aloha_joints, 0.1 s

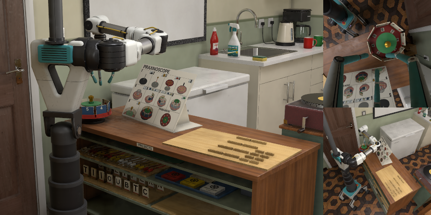R joints 92 16 -80 95 91 -100 67, 577 48 1030, 1 0 -100, 98 20 1, 62, tips 0 -37 200, 32 19 200, -33 19 200. Torso joints 362. Base. Camera -1814 -867 1543, 94 24 -25, 24 -97 0
[1.613, 0.275, -1.400, 1.657, 1.583, -1.745, 1.177, 0.35, 0.000, -0.037, 0.200, 0.032, 0.019, 0.200, -0.033, 0.019, 0.200, 0.362, 0.000, 0.000, 0.000]

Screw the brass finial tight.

[1.621, 0.398, -1.380, 1.749, 1.619, -1.765, 0.942, 0.36, 0.000, -0.038, 0.200, 0.033, 0.019, 0.200, -0.033, 0.019, 0.200, 0.362, 0.000, 0.000, 0.000]
